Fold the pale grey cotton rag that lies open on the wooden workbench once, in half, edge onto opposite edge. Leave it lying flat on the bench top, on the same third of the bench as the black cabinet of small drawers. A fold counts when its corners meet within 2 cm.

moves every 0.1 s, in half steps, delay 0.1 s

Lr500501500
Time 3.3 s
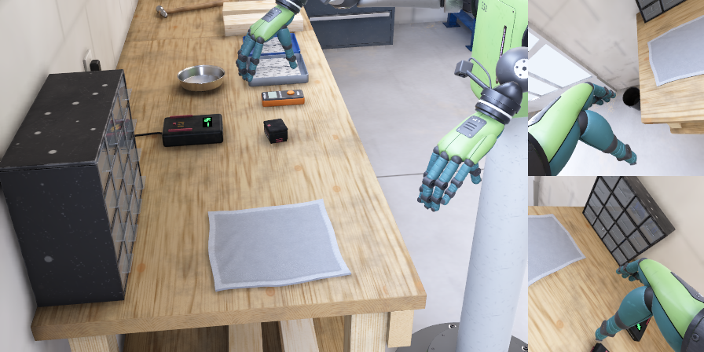C531 R496634590500600500413499450096t515488623i521606624m504606625r487607622l472604602e545617677 L572650484501600500587499549096t515512623i521394624m504394625r487393622l472396602e665640468

R495504493498500502500t500506501i500494501m500494500r500494500l500496502 L496512501499502504500t500494501i500506501m500506500r500506500l500504502
R488512480497502505500t500511501i500489501m500488500r500488500l500491504 L490532502498504513500t500489501i500511501m500512500r500512500l500509504
R481522465498502509500t500511501i500488501m500488500r500488500 L476548503500508520500t500488501i500512501m500512500r500512500
R475528456496502511500t500512500i500488500m500488500r500488500 L462556503499510527500t500487500i500512500m500512500r500512500
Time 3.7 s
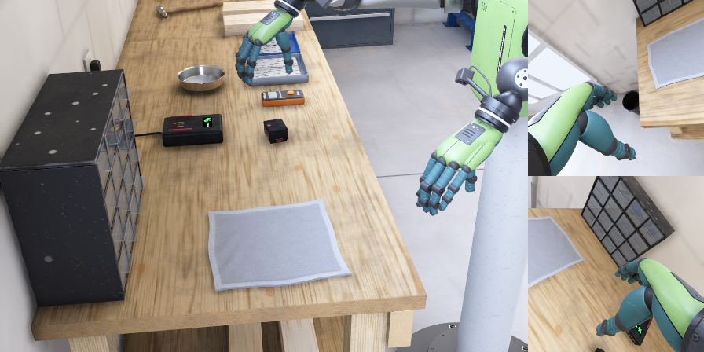C531 R494636587497600498413497451086t515496624i521597626m504598625r487598622l472598605e545618676 L570655485495600499588505548086t515504624i521403626m504402625r487402622l472402605e667643469

R470532449494502511500t500512500i500489500m500488500r500488500l501494503 L442558503498510531500t500488500i500511500m500512500r500512500l501506503
R469536445492504514500t500512500i500489500m500488500r500488500l501490503 L423554504497510535500t500488500i500511500m500512500r500512500l501510503
R466538441493504516500t500502500i500499500m500496500r500494500 L411548503499512535500t500498500i500501500m500503500r500506500l501510502e489518504
R467540443493504516500t500510500i500496500m500498500r500495500l500491501 L403540504499512535500t500490500i500504500m500501500r500504500l500509501e471514497
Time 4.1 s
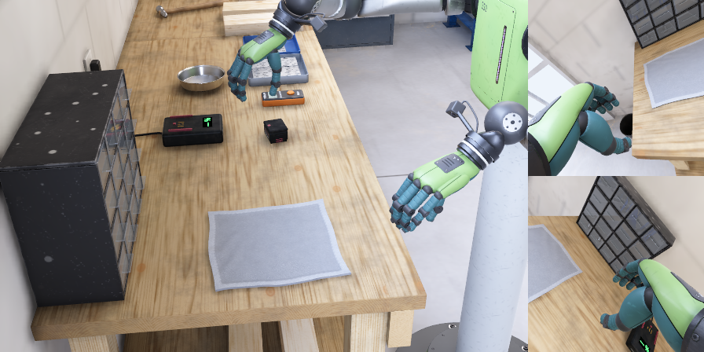C531 R487643575488599494413487453058t515510624i521583626m504583625r488583622l473588609e544622668 L556667485472596499588526540057t515489624i521417626m504417625r488417622l473412609e671651474

R467542443492504514500t500501500m500497500l500498500 L399532503498512533500t500499500m500503500r500502500l500502500
R467544443491504516500t500504500i500496500m500495500r500496500l500495500 L394528502498512531500t500497500i500504500m500505500r500504500l500504500
R469544445493502516500t500502500m500499500r500498500l500497500 L393522502497512527500t500499500i500504500m500505500l500503500
R469546447493502516500t501516498i500492499m500497499 L391518505496512523500t500489499i500505500m500502500
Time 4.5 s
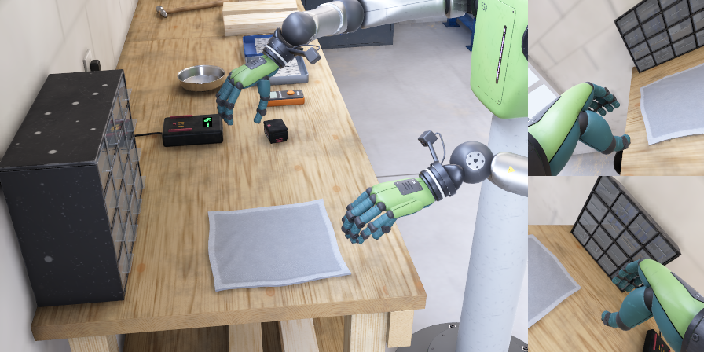C531 R479652563477597490414475457051t515514625i521580626m504580625r488579622l473582609e544627658 L534674486452587502583545532051t515486625i521420626m504420625r488421622l473418609e661655473

R469548447493504516500t500501500i500498500m500498500 L391516503496514519500t501476496i500512499m500505499
R470552449491504516500t500507499i500495499m500496499e511524451 L388516501495514515500t500497500i500503500m500502500
R472554450490504514500t499493500i500502500m500499500e511514453 L390514501494514509500t500509501i500497500m499500500
R473558454492504514500t500496500e511506451 L389514503491516506500m500498500
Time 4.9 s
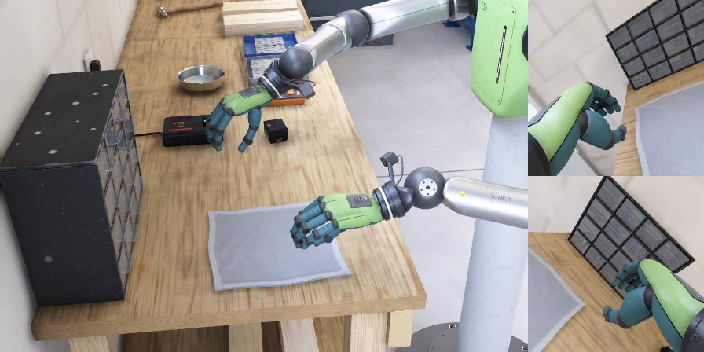C531 R472663551466593485416463460040t515521624i521575625m504577625r488579622l473580609e546633647 L510677487442581504580556522033t515473623i521428625m504424625r488422622l473420609e643661474

R476560458493504516500e513504449 L389516503490516502500m500499500
R478564461493504516500e518518448 L389518503487516498500
R482564471492504514500 L397518503487514496500
R488560478494502513500 L411518501487512494500
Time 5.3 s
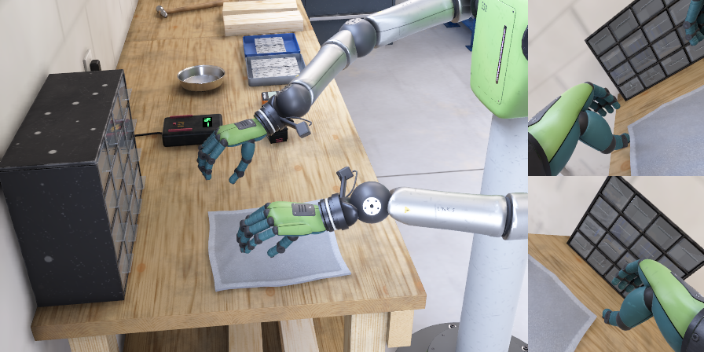C531 R467676542456588482419453465046t515517624i521577625m504577625r488579622l473580609e550635635 L486682488442581505582557507047t515484625i521423625m504422625r488422622l473420609e621659477

R493550487496502511500 L429518499489510496500
R499540494495502507500 L445518498491508496500
R500526498497502505500 L467514498
L485504499498502498500
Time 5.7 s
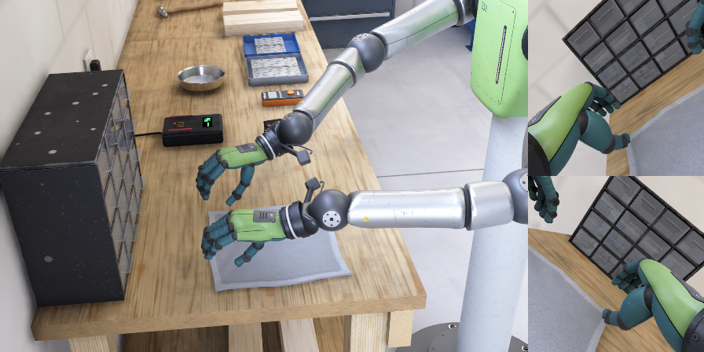C531 R465686540450584479422446467046t515517624i521577625m504577625r488579622l473580609e554643629 L472686488446584503584554497047t515484625i521423625m504422625r488422622l473420609e604652480

hold
hold
hold
hold
R506506501 L512504500
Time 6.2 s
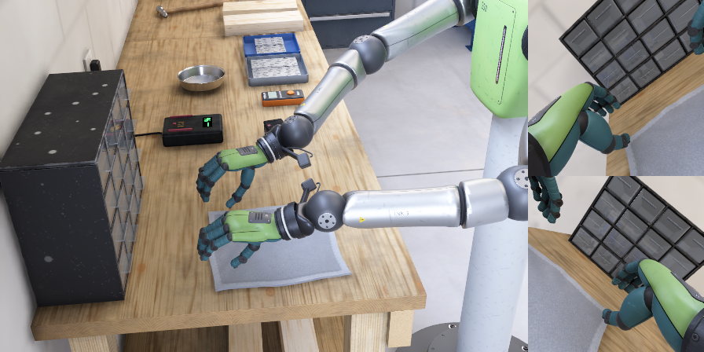C531 R465686539450584479423446468046t515517624i521577625m504577625r488579622l473580609e555644628 L472686488446584502584554496047t515484625i521423625m504422625r488422622l473420609e602651481

R510512500 L522512498
R510520500 L520524496
R506524499 L510532498
R502524500 L504534499
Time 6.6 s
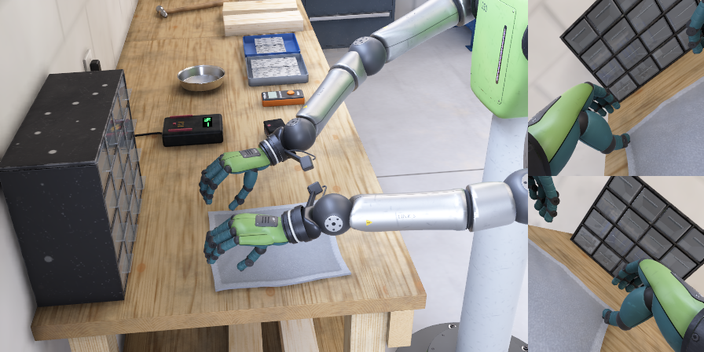C531 R467689539450584479423446468046t515517624i521577625m504577625r488579622l473580609e555645629 L475689487446584502584554496047t515484625i521423625m504422625r488422622l473420609e605653480

R500520500 L502528500
R500514500 L500520500
R500510500 L500514500
R500510502502500498500t500497500 L502508500500500498500
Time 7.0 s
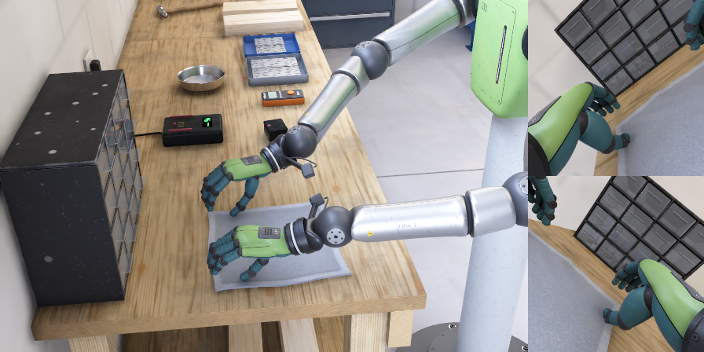C531 R467692539450584479423446468044t515518624i521577625m504577625r488579622l473580609e557647627 L475694487446584502584554496046t515484624i521423625m504422625r488422622l473420609e605654481

R504508501503500493500t500496501 L506508501499500494500
R511508502506502487500t501494501 L513508504499500486500
R519508503509502482500t501492501e493484503 L519508504500500478500t500504500
R523508502508500478500t501490501 L523508504499500474500t500506500
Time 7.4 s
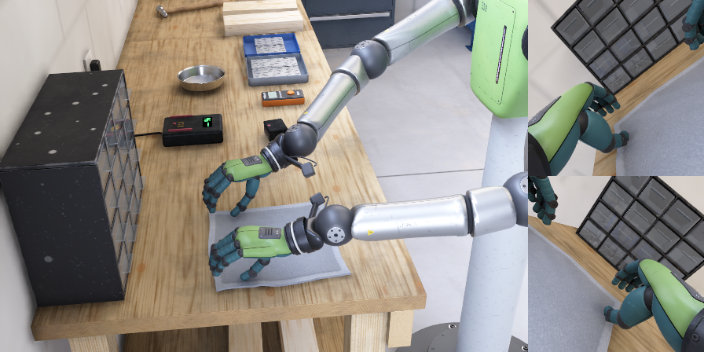C531 R469693540454587481420450467040t515522623i521577625m504577625r488579622l473580609e556646627 L477695488450586502586550496043t515480624i521423625m504422625r488422622l473420609e605654480

R523510502510500476500t501489501 L523508504499500474500t500507500
R525510501510500476500t500488501 L525510503499500476500t500508501
R527512501510500476500t500487501 L525510503499500476500t500508501
R525512503510500476500 L525510503497500474500t500509501
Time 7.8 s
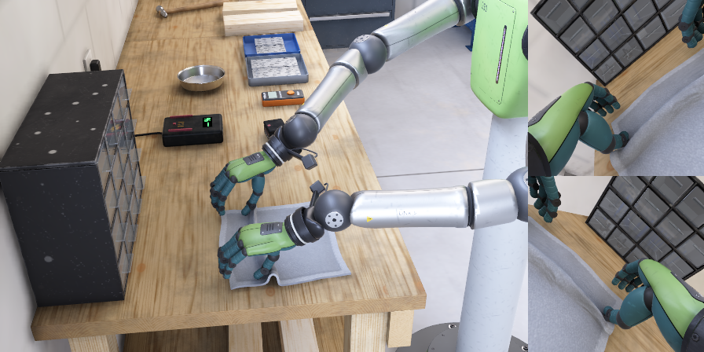C531 R474694540469594487413466464041t515521624i521577625m504577625r488579622l473580609e555643627 L482696489466594502594534496043t515481624i521423625m504422625r488422622l473420609e605650479

R525514503510500478500t500486501 L523512504497500474500t500509501
R527514503510500478500 L525512503499500474500t500509501
R527516503510500476500t501487501 L525514503499500476500
R527516503510500476500t501488501 L525514503499502476500t501508500
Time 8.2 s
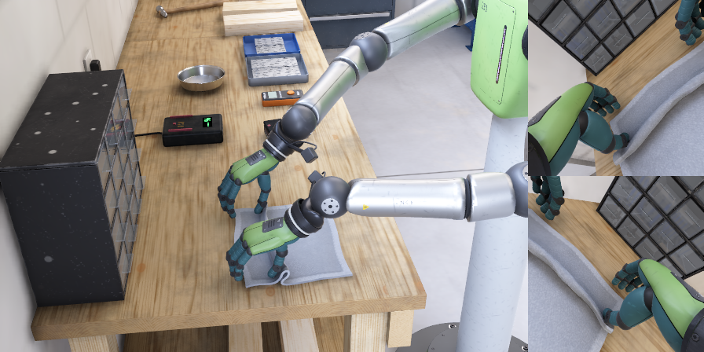C531 R480695541485599494409484463045t515517624i521577625m504577625r488579622l473580609e555641625 L488697490484599500599516496046t515483624i521423625m504422625r488422622l473420609e603647478

R525516501510500478500 L525514503499502476500
R516514501508500486500 L516512501499500484500
Rt500494500
R502510502t500496500 L502508500t499503500
